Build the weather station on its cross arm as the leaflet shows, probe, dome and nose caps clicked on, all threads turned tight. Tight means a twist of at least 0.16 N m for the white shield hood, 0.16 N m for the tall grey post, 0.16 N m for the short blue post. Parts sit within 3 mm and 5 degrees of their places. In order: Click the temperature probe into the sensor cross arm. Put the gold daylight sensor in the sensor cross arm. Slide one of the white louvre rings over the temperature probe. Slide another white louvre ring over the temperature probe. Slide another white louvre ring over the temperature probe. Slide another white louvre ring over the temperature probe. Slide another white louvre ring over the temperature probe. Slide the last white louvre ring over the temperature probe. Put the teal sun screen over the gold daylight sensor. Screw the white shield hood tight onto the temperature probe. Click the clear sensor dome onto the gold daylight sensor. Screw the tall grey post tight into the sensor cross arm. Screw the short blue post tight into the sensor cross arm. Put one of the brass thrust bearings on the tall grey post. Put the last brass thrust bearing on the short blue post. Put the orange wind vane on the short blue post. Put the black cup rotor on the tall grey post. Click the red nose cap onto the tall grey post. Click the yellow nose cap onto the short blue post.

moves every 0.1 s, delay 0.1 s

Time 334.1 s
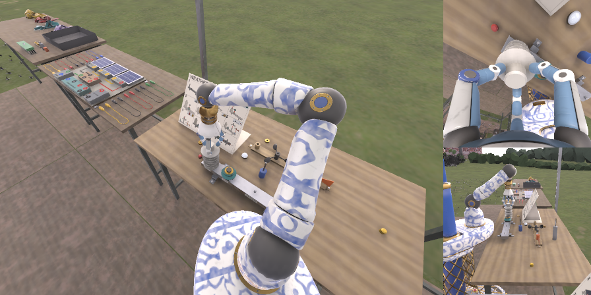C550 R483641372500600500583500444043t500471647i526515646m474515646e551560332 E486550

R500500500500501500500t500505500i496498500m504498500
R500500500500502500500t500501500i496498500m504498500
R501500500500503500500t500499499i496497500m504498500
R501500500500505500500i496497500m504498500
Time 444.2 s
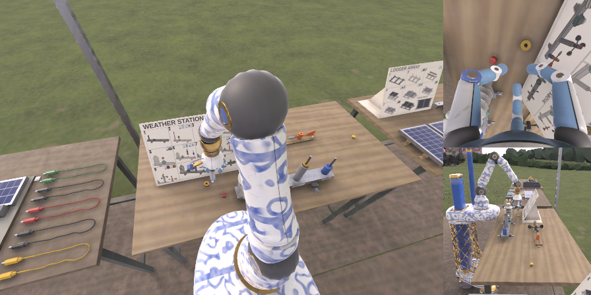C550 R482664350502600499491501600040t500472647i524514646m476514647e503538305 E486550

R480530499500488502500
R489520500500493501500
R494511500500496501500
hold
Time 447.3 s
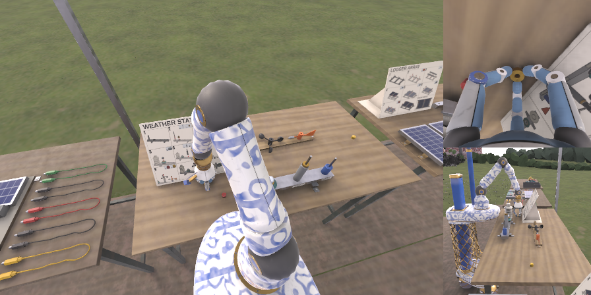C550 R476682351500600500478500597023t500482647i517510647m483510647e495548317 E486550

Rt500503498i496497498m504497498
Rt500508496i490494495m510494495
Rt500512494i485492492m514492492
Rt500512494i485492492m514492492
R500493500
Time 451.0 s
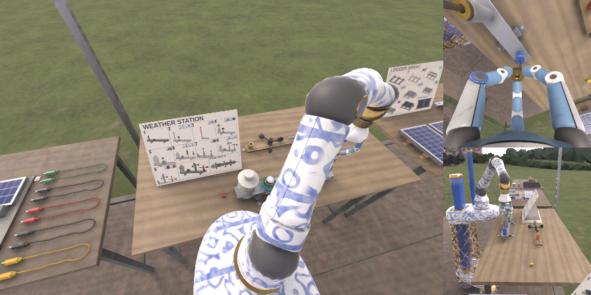C550 R613636362499600499582501557019t500483646i516509646m485509646e549548321 E486550

R508510501501502499500
R504506500
R501502500500501500500
hold
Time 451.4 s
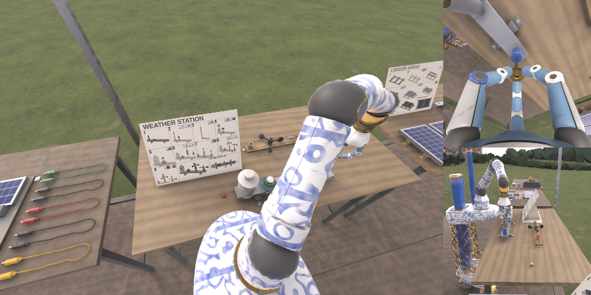C550 R615639362500600500584500555019t500482646i515509646m484509646e551550322 E486550

hold
hold
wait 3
R500505499
R500510499
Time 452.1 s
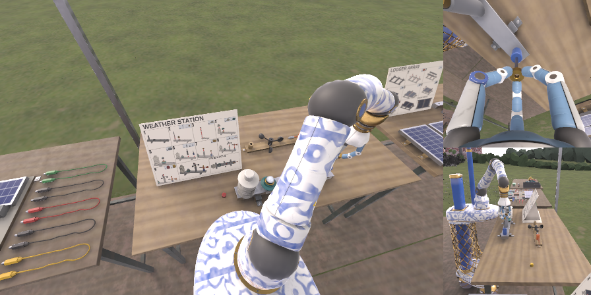C550 R615639362500600500584500555019t500482646i515509646m484509646e551550322 E486550

R500511499
R500510500i488490493m512491493
R500514500
R500520500
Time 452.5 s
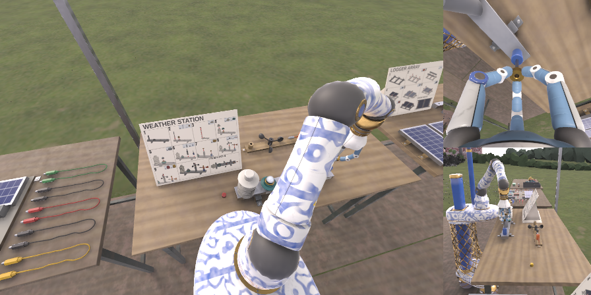C550 R615644362500600500584500555020t500482646i515508646m484509646e552552324 E486550

R500525500
R500526499
R500521499
R499515500
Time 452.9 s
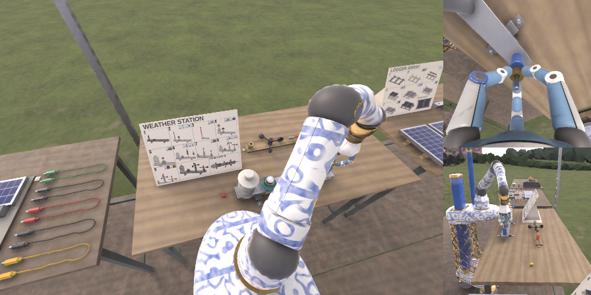C550 R615655362500600499584501555020t500482646i516508646m484509646e554556326 E486550

R499507500
R500502500
hold
hold
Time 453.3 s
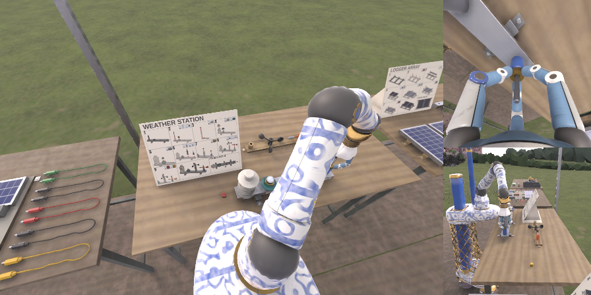C550 R615658362500600500584500555020t500482646i516508646m485508646e554556327 E486550

hold
Rt500506497i494495497m506495497
Rt500501500i499500500m501500500
Rt500499500i501500500m499500500
Rt500499500i501501500m499501500
Rt500498500i502501500m498501500
R500498500t500497500i502501500m498501500
R500489500t500493500i506503500m494503500
R499478501i505503500m495503500
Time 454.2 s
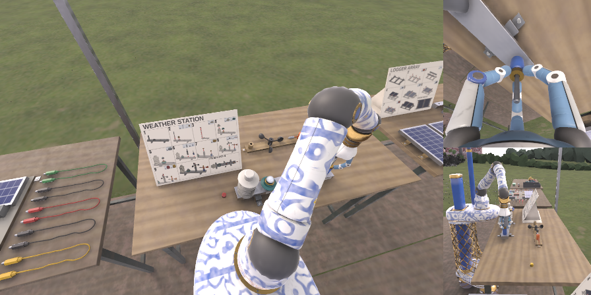C550 R615657362500600500584500555027t500478647i519510646m482510646e554556326 E486550

R497467503500499500500
R493461507500497500500
R484469516500494500500m499501500
R476483525500491500500
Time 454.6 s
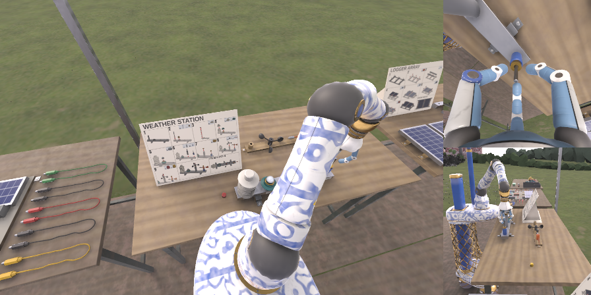C550 R613643364500600500582500557037t500473647i523513646m477513646e549550323 E486550

R473504528500489500500
R474521526500490500500
R477530522500491500500
R482531518500493500500
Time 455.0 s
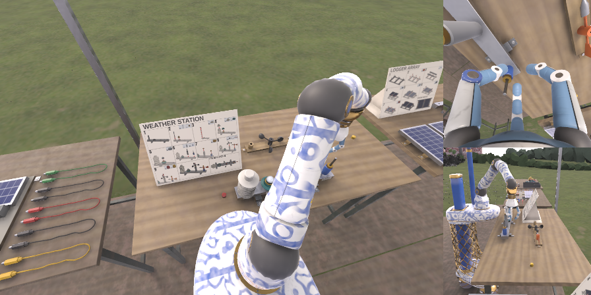C550 R602647375501600500572500569038t500473647i523513646m477513646e545553327 E486550

R488524512500495500500
R493515507
R496508503
R499502501e498502502
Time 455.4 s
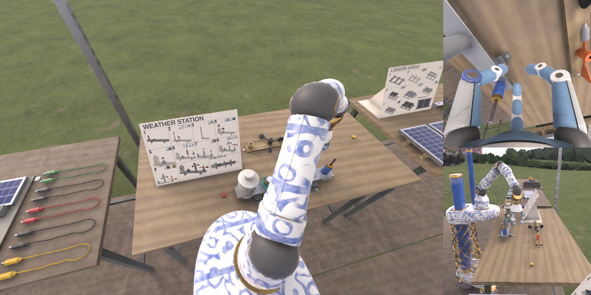C550 R597656380501600499568500573038t500473647i523513646m477513646e545556331 E486550

Re498501501
hold
hold
B500499500
B499495500
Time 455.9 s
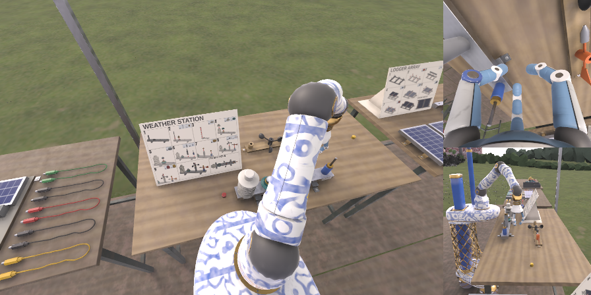C550 R597656380501600500568500573038t500473647i523513646m477513646e544556331 E486550

B499490500
B498485500
B497480500
B497475500
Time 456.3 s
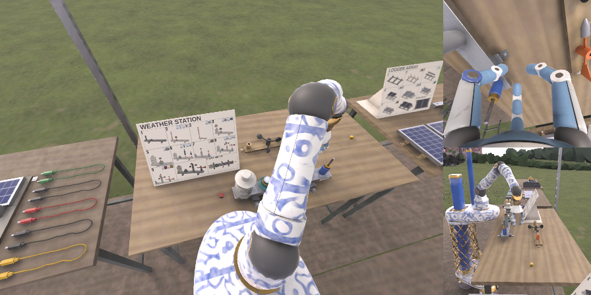C550 R597656380501600500568500573038t500473647i523513646m477513646e546556331 E486550

B496470500
B496466500
B495463500
B495459500
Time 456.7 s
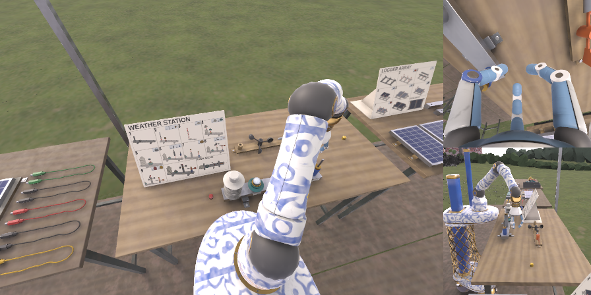C550 R597656380501600500568500573038t500473647i523513646m477513646e546556331 E486550

B494456500
B494454500
B494452500
R500500500 B494450500
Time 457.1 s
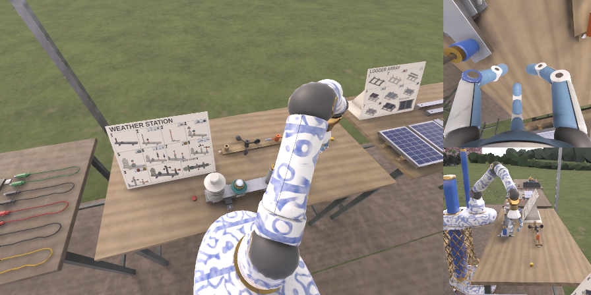C550 R597656380501600500568500573038t500473647i523513646m477513646e547556332 E486550

B493448500
B493448500
B493448500
B493449500
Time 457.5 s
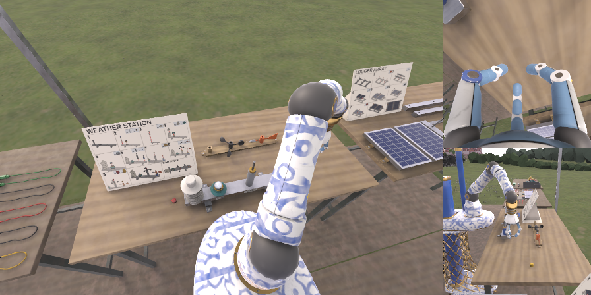C550 R597656380501600500568500573038t500473647i523513646m477513646e547556332 E486550

B493450500
B494452500
B494454500
B494457500
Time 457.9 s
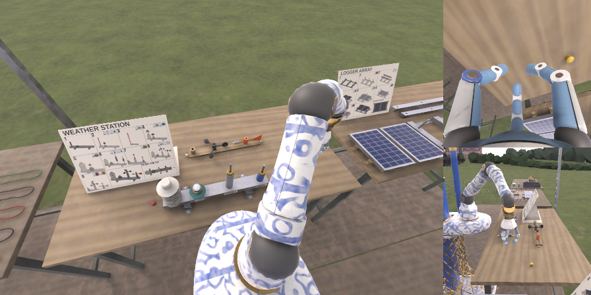C550 R597656380501600500568500573038t500473647i523513646m477513646e547556331 E486550

B495460500
B496463500
B496467500
B496471500
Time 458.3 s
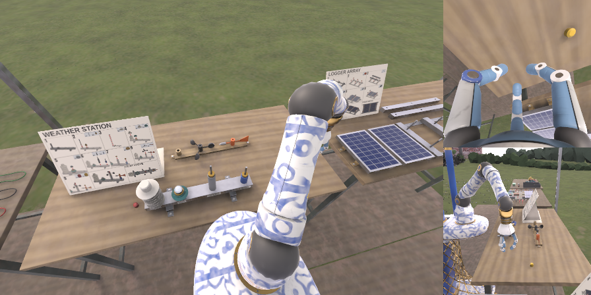C550 R597656380501600500568500573038t500473647i523513646m477513646e546556331 E486550

B496475500
B497480500
B498486500
B499491500
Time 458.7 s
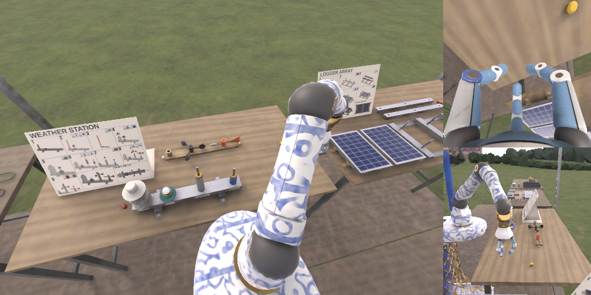C550 R597656380500600500568500573038t500473647i523513646m477513646e544556331 E486550

hold
hold
hold
hold
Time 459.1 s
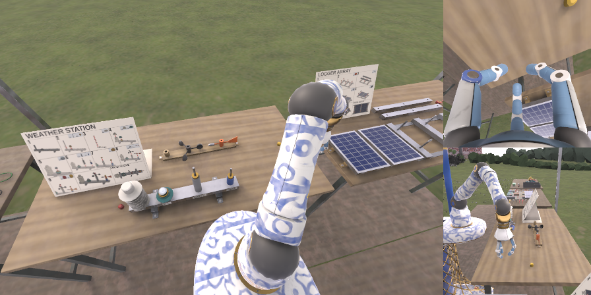C550 R597656380501600500568500573038t500473647i523513646m477513646e544556331 E486550

hold
R490500503500497500500
R478501506500494500500
R466502510500491500500
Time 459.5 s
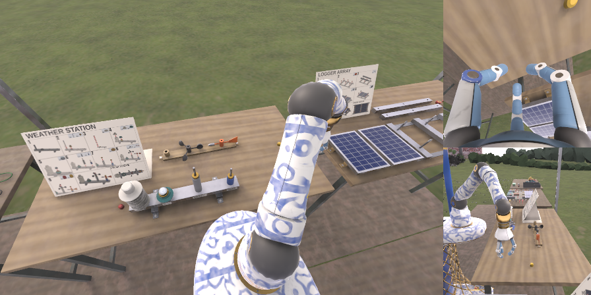C550 R594656381501600500566500575038t500473647i523513646m477513646e542555331 E486550

R457502513500488500500
R452502514500487500500
R451502514500487501500
R451502514500487501500
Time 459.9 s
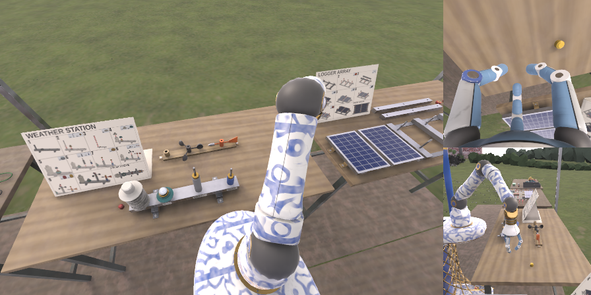C550 R575657386501600500552499586038t500473647i523513646m477513646e533553330 E486550

R451502514500486500500
R450501515500486500500
R450502515500487501500
R451502515500487501500
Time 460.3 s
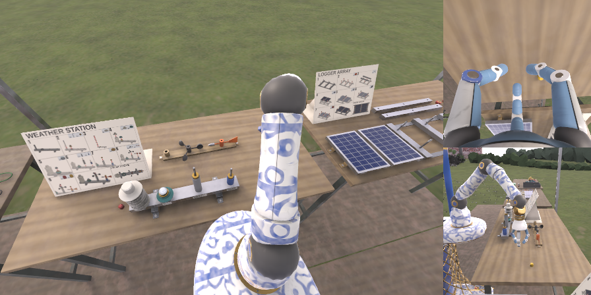C550 R553658393501600500533500594038t500473647i523513646m477513646e524552331 E486550

R451502515500486500500
R450503514500486500500
R451503514500487501500
R451504514500487501500
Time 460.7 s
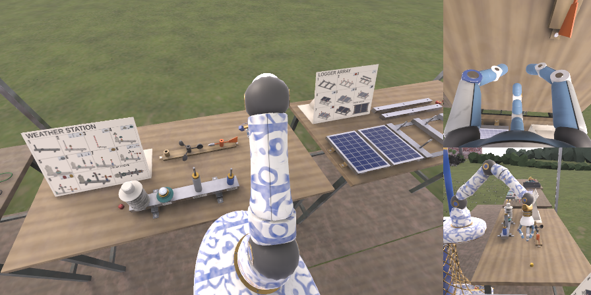C550 R532659399501600500513500599038t500473647i523513646m477513646e516555332 E486550

R451504514500487500500
R451505514500487500500
R452505515500487501500
R455505513500487501500
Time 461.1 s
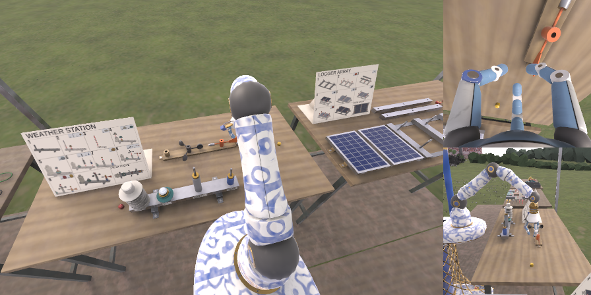C550 R510661405501600499493501600038t500473647i523513646m477513646e508560335 E486550

R461505511501489500500
R472504508501492500500
R484502505501496501500
R493501502500498501500
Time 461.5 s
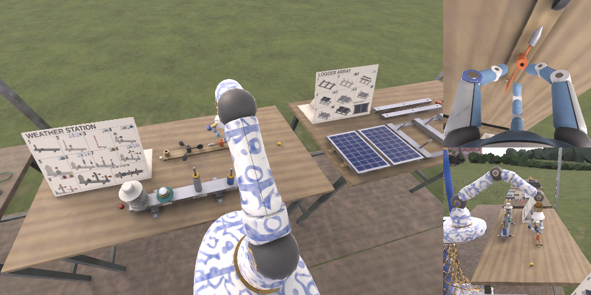C550 R495663409501600500478500598038t500473647i523513646m477513646e503565337 E486550

hold
hold
hold
hold
hold
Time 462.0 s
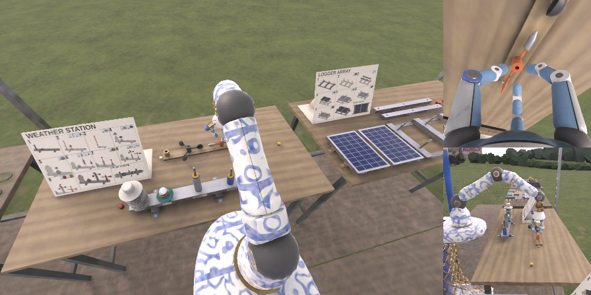C550 R494663409500600500477500597038t500473647i523513646m477513646e503565338 E486550

hold
R500505500
R500511500
R500516500
R500517500
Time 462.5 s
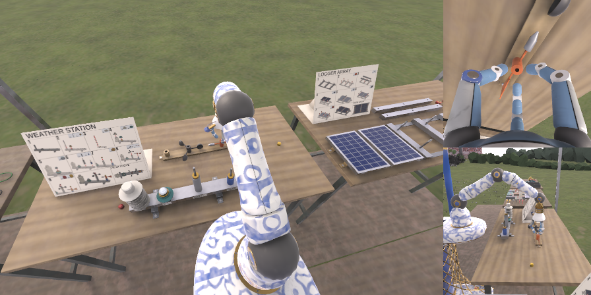C550 R494667409500600500477500597038t500473647i523513646m477513646e503567339 E486550

R500514500
R500510500
hold
R500501499
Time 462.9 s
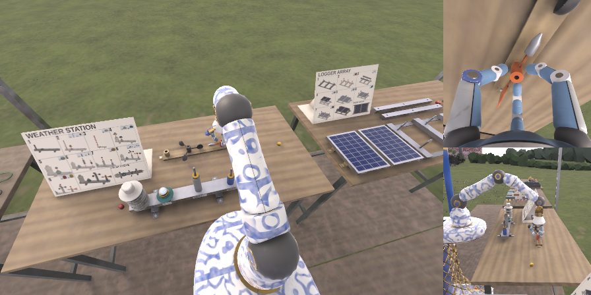C550 R494672409500600500477500597038t500473647i523513646m477513646e502569340 E486550

hold
R500500500
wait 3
Rt500505500i496498500m504498500
hold
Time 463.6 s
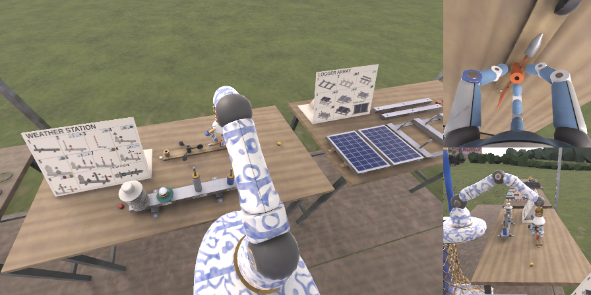C550 R494672409500600500477500597036t500474647i523513646m477513646e502569340 E486550

Rt500505500m504498500
Rt500505500i496498500m504498500
Rt500505500i496498500m504498500
Rt500505500m504497500
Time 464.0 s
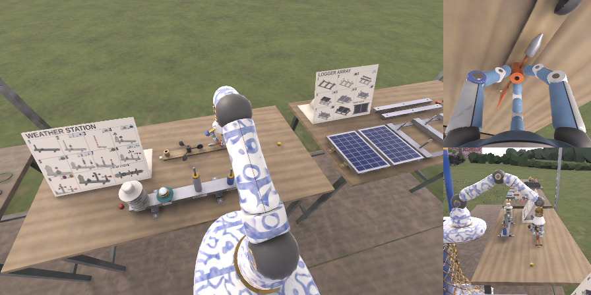C550 R494672409500600500477500597024t500481647i518510646m482511647e502569340 E486550

Rt500505500i496498500m504497500
Rt500500499i496498500m504497500
Rt500500499i499499500m500500499
Rt500507497i494496497m508496496
Rt500514495i487493493m514492492
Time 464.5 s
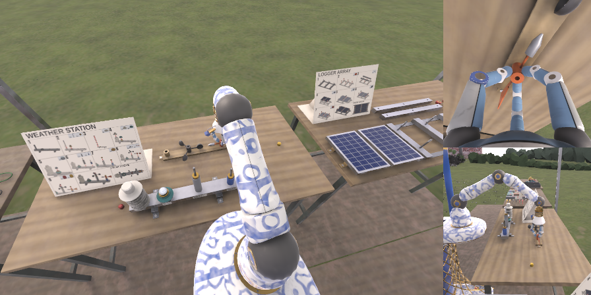C550 R494672409500600500477500597021t500482647i516509647m484509647e502569340 E486550

Rt500517492i482490489m520489489
R501493500t500511495i487493493m513491493
R500481500
R501468497e498483488
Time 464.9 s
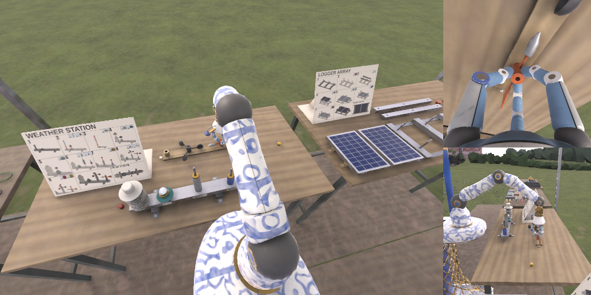C550 R494670409500600500477500597017t500485646i515508646m485510646e503567339 E486550

R501457491i487494493
R502455479
R505461466500500500500t500512494i485493492m515489491
R507468457t500513494i484492491m517488490
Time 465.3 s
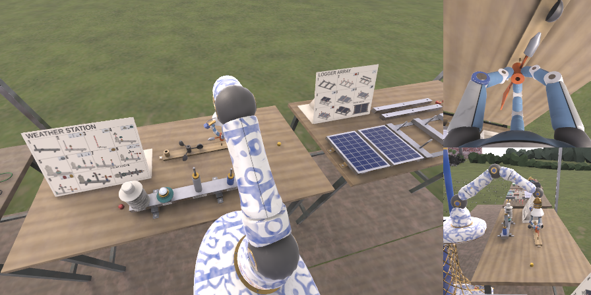C550 R495653403500600501477499597017t500485646i515508646m485509646e503553328 E486550

R508473452t500515493i482491490m518487489
R508477450
R508480449
R508482448
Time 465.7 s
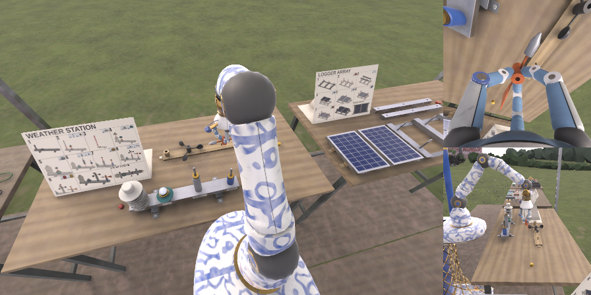C550 R498642382499600501477499597017t500485646i514508646m485509646e508538309 E486550

R508484447
R508486448
R508488449
R507491457
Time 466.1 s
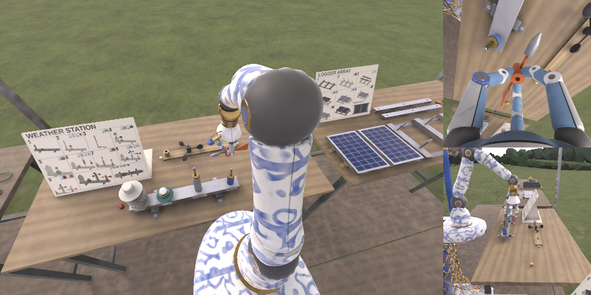C550 R502635359499600501477499597017t500485646i514508646m485509646e517530289 E486550

R505495470i482492490
R502497483
R501499493t500512494i484494491m516488490
Rt500510495i487495493m513490492
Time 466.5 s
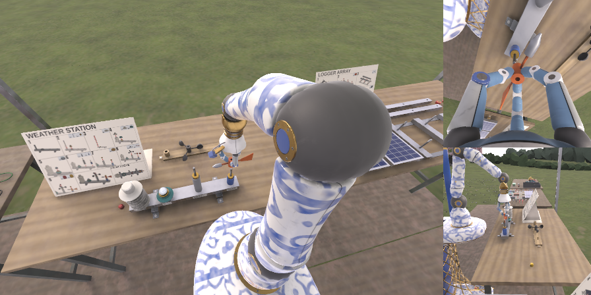C550 R504633348500600501477499597017t500485646i514508646m485509646e521528281 E486550

hold
hold
hold
hold
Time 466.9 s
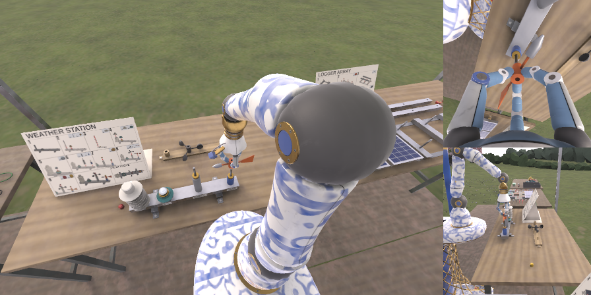C550 R504633348500600500477500597017t500484646i513509646m484509646e521528281 E486550

hold
R500504498
R501509497
R501509498i489494494m515491492
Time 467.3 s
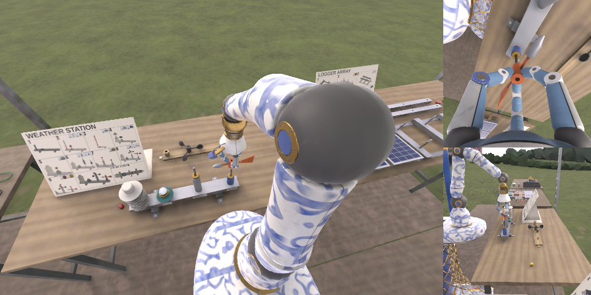C550 R504635347500600500477500597017t500484646i513509646m484509646e520528282 E486550

R500509499
R500512499
R500516500
R500521500
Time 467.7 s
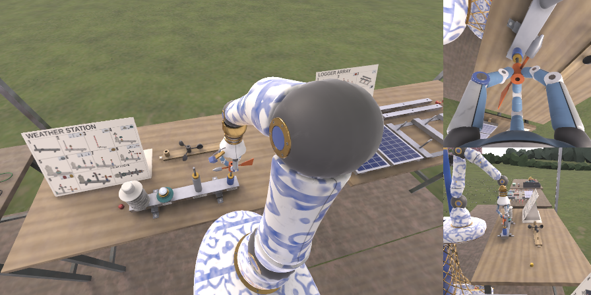C550 R504640347500600500477500597017t500485646i514509646m484509646e519529285 E486550

R500523500
R501519500501500500500i487493493m516491491
R501513500t499512494i486492492m518490490
R500507500t499511495i487493493m516491491
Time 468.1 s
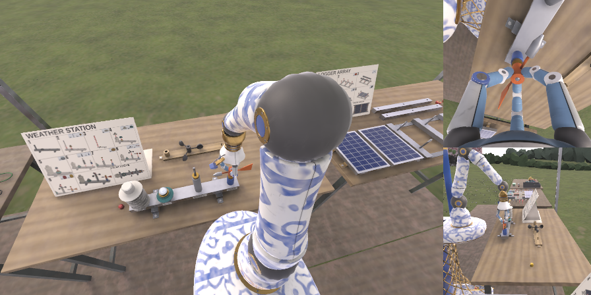C550 R504649347500600501477499597017t500485646i514509646m484509646e516530290 E486550

R500502500t499510496i488494494m514491492
hold
hold
Rt499510495
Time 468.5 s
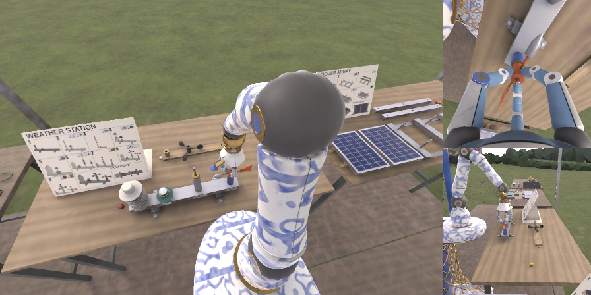C550 R504650347500600501477499597017t500484647i514508646m484509646e516530290 E486550

Rt499510495
Rt499510495
hold
Rt499507497i491496496m511493495
Rt500503499i497498499m504498499
Rt500499500i501500500m499500500
Rt500499500i501501500m499500500
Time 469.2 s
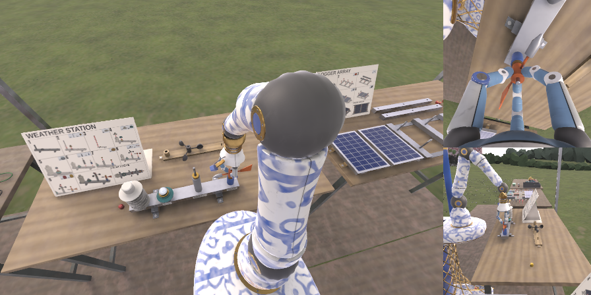C550 R504650347500600501477499597019t500484647i515509646m484510647e516530290 E486550

Rt500498499i501501499m498501499
Rt500498500i502501500
R500498500t500493500i505503500m495503500
R500488500t500491500i507504500m494504500
